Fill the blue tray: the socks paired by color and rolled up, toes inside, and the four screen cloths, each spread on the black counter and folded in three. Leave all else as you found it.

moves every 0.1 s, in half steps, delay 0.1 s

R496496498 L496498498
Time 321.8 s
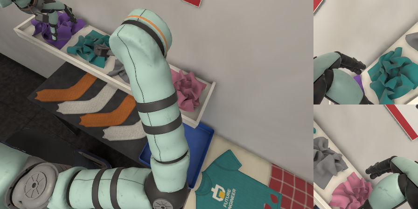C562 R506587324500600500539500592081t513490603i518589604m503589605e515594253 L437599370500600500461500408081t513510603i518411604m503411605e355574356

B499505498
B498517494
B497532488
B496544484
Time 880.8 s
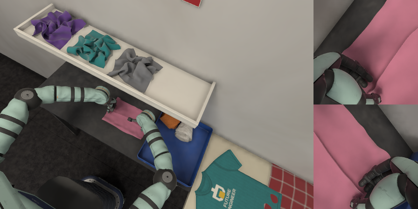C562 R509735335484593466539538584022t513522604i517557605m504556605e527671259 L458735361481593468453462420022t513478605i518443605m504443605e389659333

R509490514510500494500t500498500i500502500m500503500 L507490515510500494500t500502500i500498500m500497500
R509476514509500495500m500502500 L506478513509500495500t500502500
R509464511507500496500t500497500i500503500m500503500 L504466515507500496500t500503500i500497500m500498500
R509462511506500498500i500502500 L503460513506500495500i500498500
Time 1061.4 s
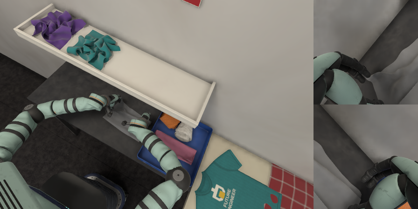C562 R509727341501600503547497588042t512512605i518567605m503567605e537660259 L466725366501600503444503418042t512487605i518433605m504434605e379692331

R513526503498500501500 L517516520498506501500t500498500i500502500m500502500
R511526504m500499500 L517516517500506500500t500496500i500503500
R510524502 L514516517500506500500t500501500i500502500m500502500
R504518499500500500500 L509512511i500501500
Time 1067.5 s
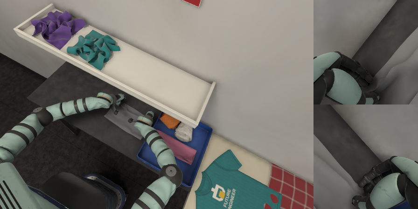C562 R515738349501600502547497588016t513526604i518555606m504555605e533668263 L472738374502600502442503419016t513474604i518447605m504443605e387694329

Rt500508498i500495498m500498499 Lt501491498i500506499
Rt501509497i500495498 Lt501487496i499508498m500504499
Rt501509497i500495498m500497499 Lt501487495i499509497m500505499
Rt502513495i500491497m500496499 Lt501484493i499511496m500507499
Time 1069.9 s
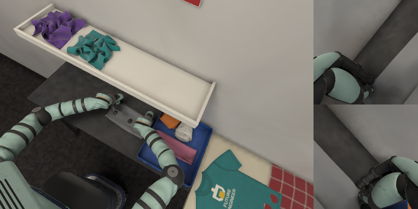C562 R515736348502600505546494588000t510539601i519546604m503549605e534667262 L471736374503600505443506418000t511461601i518455605m503453604e385694329

R490476479513500494500 L487476485512494493500t505478488e476504499
R489476478516500491500 L485476482515492490500m501508496e473508499
R488476479516500491500 L485476482515492490500
R493482485510500494500 L490484488509496492500i497519490
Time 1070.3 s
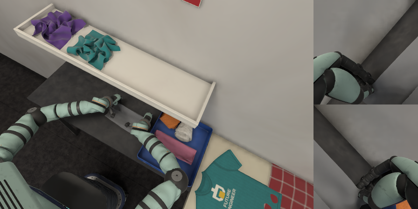C562 R513731344509598517546481587000t510539601i519546604m503549605e538666258 L468730371510598516448519417000t511461602i519455605m504453604e378697329

L496492495
hold
L499498498
hold
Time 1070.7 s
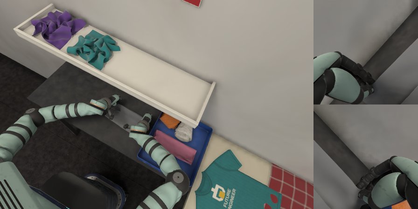C562 R513730344510598519545479587000t510539601i519546604m503549605e538666257 L468730370511598518449521417000t511461602i519455605m504453604e378697328

hold
hold
R493496485506500498500 L492494491506498498500
R488494473510500494500 L487492482513496494500
R484490469515500493500e508508488 L485492476515496493500
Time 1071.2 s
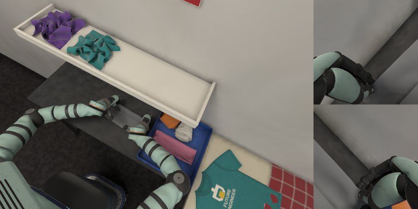C562 R512730342511597521545476586000t510539601i519546604m503549605e539667257 L467729369512597521450524417000t511461602i519455605m504453604e377698328

R484490469515500493500 L485492476514496491500
R486500470512500493500 L484498474512496493500
R486508470512500493500 L481506471512496493500
R484510469513500494500 L481510469512498493500
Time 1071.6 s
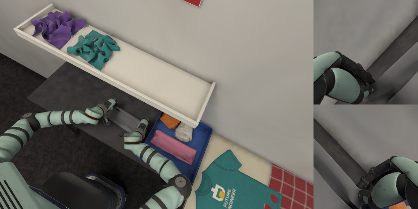C562 R509729336516594531543465583000t510539601i519547604m503549605e541669253 L464729364517594531454535418000t511461602i519455605m504453604e372702325

R484512469513500494500 L483512470513498494500
R488512476509500495500 L486512478509498495500
R493512482506500495500 L491512484507498496500
R494512487506500495500e496512498 L493512488506498498500
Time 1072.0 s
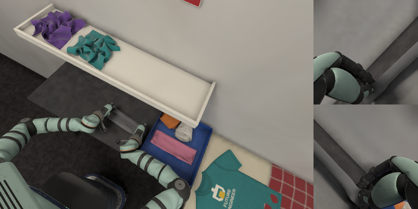C562 R506732331521590539542456579000t510539601i519547604m503549605e541677250 L461732359521590539457544421000t511461602i519455605m504453604e367709319

R495510488506500498500 L494510490506498498500
R496504493 L496504493
R499502496
hold
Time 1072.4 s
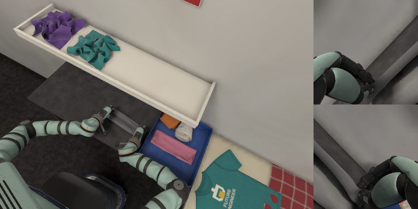C562 R505734330521588542541453578000t510539601i519547604m503549605e541678250 L461733357522588542459547422000t511461602i519455605m504453604e366710317

R502498499
L498498501
R503496503496500501500 L500496506494500502500
R506494508490500503500 L503494510491498505500e511486517
R509492511487500506500 L505492512490498506500
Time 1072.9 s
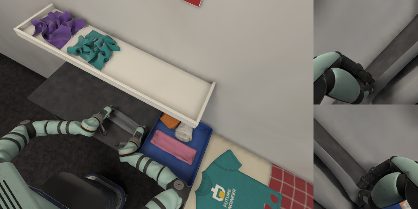C562 R505734330521589541541454579000t510539601i519547604m503549605e541678250 L461733358521589540458545421000t511461602i519455605m504453604e367710318

R508492509487500506500t506521489 L503492513487500506500
R505492506485500507500t505514494i498488495m501493497 L502492509484502509500t504485493i498514494m500505498
R503496503482500510500t503500500i498497499m501498499 L501494504482500510500t502499500i498504498m500501500
R503496503481500511500t503485503i499508501m500506500 L500496503481500511500t501514502i499492500m500493501
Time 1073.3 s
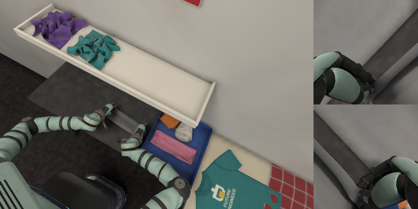C562 R506733332517593531543465583000t510539601i519547605m503549605e541674252 L462733360516594531456535417000t512461602i520455605m504453604e369707321

R503496503481500511500t503488503i498504500m500502500e497472513 L500496503481500511500t499510503i495495501m500498501
R503496503481500511500t503482503i499509501m500508501 L503498503479500510500t501517502i498490500m499492501
R501498502479500510500t500493501i499503500m500502500 L503496503481500508500t500506501i498496500m500498500
R501498502478500511500t500492500i500507500m500507500 L501498502481500511500t500508500i499492500m500493500
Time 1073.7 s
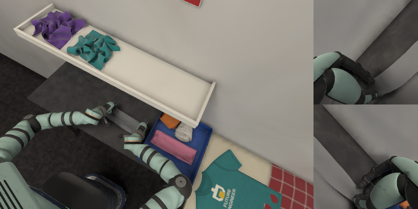C562 R507733333508598515546483587017t513525605i518554605m503554605e541667254 L462733361508599515454517413014t513474605i518448606m503447605e374703324

R500498503476500512500t499500500i500501500m500501500 L501498502476500512500t500501500i500499500m500499500
R501496504476500512500t500495500i500506500m500506500 L503498503475500513500t500506500i500494500m500494500
R503496503476500512500t500498500i500502500m500502500 L503496503476500512500t500502500i500499500m500498500
R503498503476500512500t500493500i500507500m500507500 L503496503476500512500t500507500i500493500m500493500
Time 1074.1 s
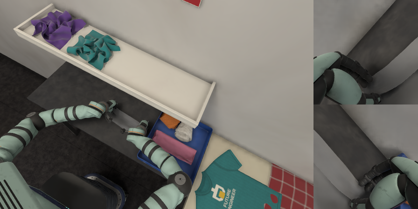C562 R507734333500600500547500589024t513521605i518557605m503557605e540664256 L462734361500600500454500411021t513478605i518444605m504444605e378701326

R501498502479500512500t500491500i500509500m500509500 L501498502478500511500t500510500i500490500m500490500
R498496501486500509500 L500496500487500506500
L499496498
hold
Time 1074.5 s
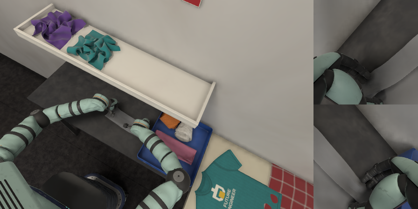C562 R507734333492598485546517587041t513513605i518566605m503566605e538663259 L462734361492599485454483413040t513487605i518434605m504434605e383698327

R500496497
hold
hold
hold
R502498499 L500498500
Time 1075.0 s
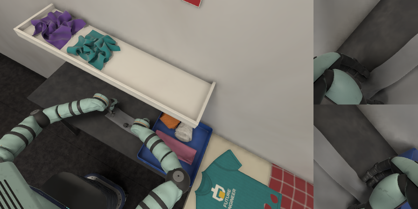C562 R507734333492598485546518587044t513511605i518568605m503568605e538663259 L462734361492599485454483413045t513489605i518432605m504432605e383698327

hold
L499496498
hold
hold
R500494503497500500500 L503494503497500503500
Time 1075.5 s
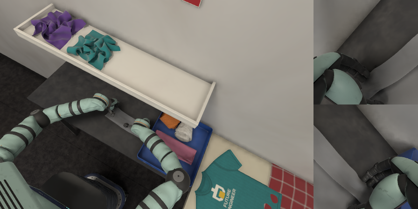C562 R508734333492598485546518587044t513511605i518568605m503568605e538663258 L462734361492599485454483413045t513489605i518432605m504432605e383698327

R501492507494500502500 L504490507495500504500
R502492509494500505500 L505490509494500502500
R502492509495500504500 L505490509494500502500
R502496506496500501500 L504496507495500504500
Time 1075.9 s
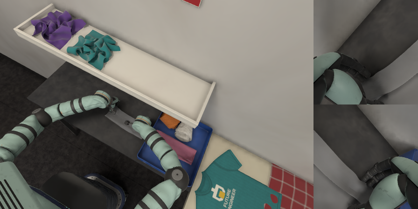C562 R508733335489598481545522586044t513511605i517568605m503568605e537662260 L463733363490598481455479414045t513489605i518432605m504432605e386696328

R503500503496500501500 L502502506495500504500
R501502502497500503500 L501504504
R501502502497500503500 L501502502496500501500
R498500494 L496500493
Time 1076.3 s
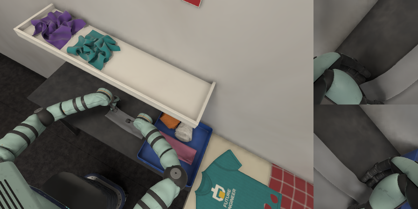C562 R509734336488597477545526585044t513511605i517568605m503568605e535663261 L464734365488597477455474415045t513489605i518432605m504432605e389694328

R491498486497500500500 L493498485498500501500
R490496482 L490496482
R490496482498500501500 L490496482498500501500
R490496482 L490496482
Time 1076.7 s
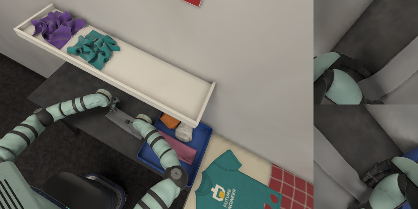C562 R507734334488596476545527585044t513511605i517568605m503568605e536663261 L463734362487596476455473415045t513489605i518432605m504432605e388695328

R493496482498500501500 L490496482498500501500
R493496482497500503500 L490496482497500503500
R491496484 L491496484
R493496488 L494496490
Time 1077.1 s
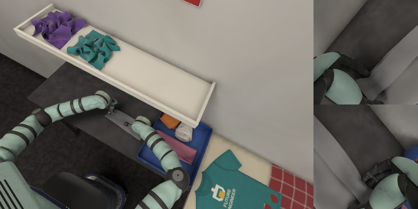C562 R506734330486596475544529585045t513511605i517568605m503568605e537662259 L461734359486596475456471415045t513489605i518432605m504432605e386696328

hold
R499498498
hold
hold
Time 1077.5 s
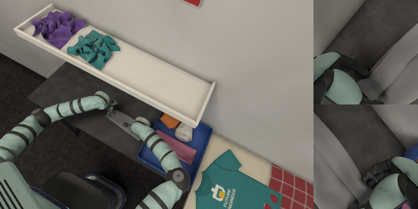C562 R505734329486596474544529585045t513511605i518568605m503568605e538662259 L460733358486596474456471415045t513489605i518432605m504432605e385696328

hold
R496492493 L494494490
R494488490499500498500 L489492481
R493490485497500500500e498488501 L488494479497500500500
R490494482 L489496481
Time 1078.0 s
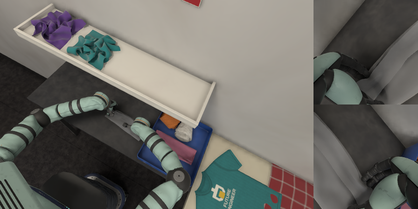C562 R504733328486596474545530585045t513511605i518568605m503568605e538660259 L459733356486596474456471415045t513489605i518432605m504432605e383697328

R489496481498500501500 L490494482497500503500
R490498479497500503500 L491496484
R492496481497500503500 L493494482497500503500
R491496484496500501500 L491494484
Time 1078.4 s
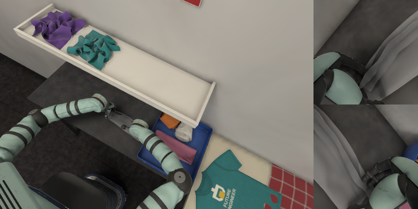C562 R502732324485595472544532584045t513511605i518568605m503568605e539659257 L457733352485595472456469416045t513489605i518432605m504432605e381697328

R493496488 L494496490
hold
hold
L500496497
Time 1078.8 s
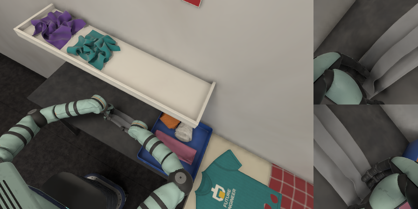C562 R501732322485594471544533583045t513511605i517568605m503568605e539659257 L456732350484595472456468416045t513489605i518432605m504432605e381697328

hold
hold
hold
R495498491 L495498491
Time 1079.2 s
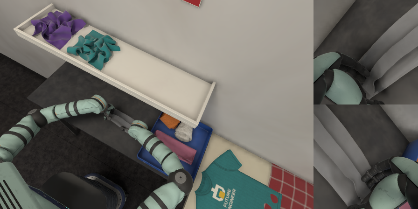C562 R501732322485594471544533583045t513511605i517568605m503568605e539659257 L456732350484595471456467416045t513489605i518432605m504432605e381697328

R493498485 L491498484
R490500482 L489498481
R490500482 L489500481
R490500482 L490500482
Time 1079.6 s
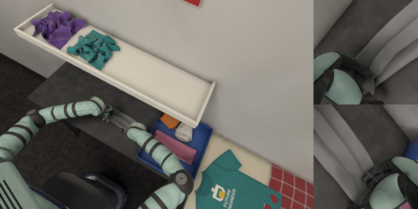C562 R500733320485594471544533583044t513511605i518568605m503568605e540659256 L455733347484595472456468416045t513489605i518432605m504432605e379698327

R492500481 L490498482
R490500479 L489498481
R489498478 L490500479
R488498476 L490500479
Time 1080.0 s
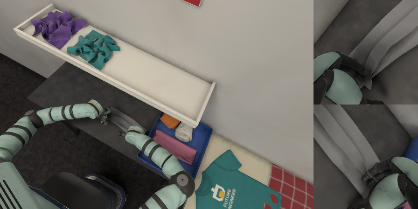C562 R498733316485594471544533584045t513511605i517568605m503568605e541658255 L453733343484595472456468416045t513489605i518432605m504432605e376699327

R488498476 L489498481
R486498478 L489498481
R488498479 L489498481
R493498485
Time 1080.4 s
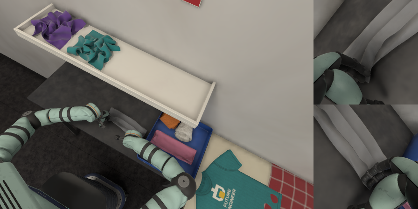C562 R495733311485594471544533584045t513511605i518568605m503568605e542658254 L450733339484595472456468416045t513489605i518432605m504432605e374700326

hold
L500496497
hold
R499494498
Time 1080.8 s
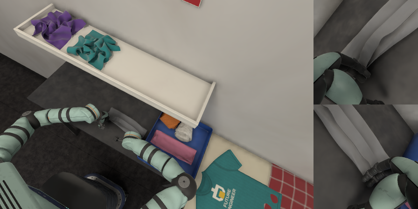C562 R495734310485594471544533583045t513511605i517568605m503568605e542658254 L450733338484595472456468416045t513489605i518432605m504432605e373700326

R499484498504500499500 L497484497503500497500
R497472497507500496500 L497470497506500495500
R497466497509500495500 L497466497507500496500
R497468497507500496500 L499468496507500496500
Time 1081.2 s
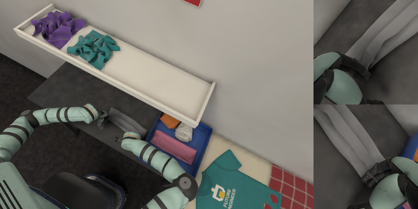C562 R495729310487596475545528585045t513511605i517568605m503568605e543655253 L450729338487596475455472415045t513489605i518432605m504432605e372698327

R500480497 L500480497
R500492497502500499500
R499498498
L499496498
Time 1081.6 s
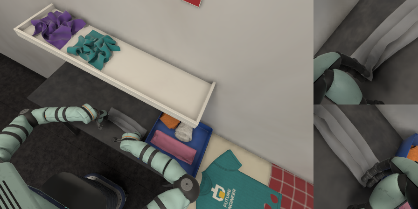C562 R495727310488597477545526585045t513511605i517568605m503568605e543654252 L450727338488596477455474415045t513489605i518432605m504432605e372697328

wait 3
R497496497
hold
hold
R504500517507496496500t500502500i500498500m500498500 L515500511507504496500t500499500
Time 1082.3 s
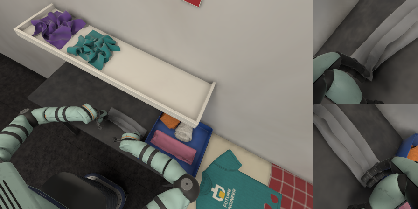C562 R495727310488597477545526585045t513511605i517568605m503568605e543654252 L450727338488596477455474415045t513489605i518432605m504432605e372697328

R508502538513494494500t500506499i500497500m500499500 L532502523514508491500t500494500i500503500m500502500
R512504545515494493500t500504500i500498500m500498500 L537502526515508490500t500497500i500502500
R512504545516494491500t500505500i500495500m500495500 L536502527515508490500t500495500i500503500
R510502543519494492500 L535502526517510489500t501487498i500509499m500505499
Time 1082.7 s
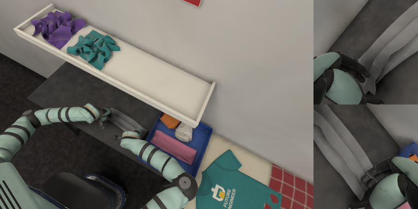C562 R497728318493599485542517589039t513515604i517566605m503567605e541657255 L457728344492599486450484415040t513486605i518434605m504434605e376699327

R512502542519492492500t500504500i500495500m500495500 L535502526518510490500t500497500i500505500m500505500
R510502543518492493500t500501500i500499500m500499500 L537504526518508490500t500495499i500504499m500503499
R511502541518494493500t500509498i500494499m500498499 L533502524515508490500t500504500i500499500m500501500
R506500523t500501500i500498500m500498500 L520500515509506492500t500503500m500501500
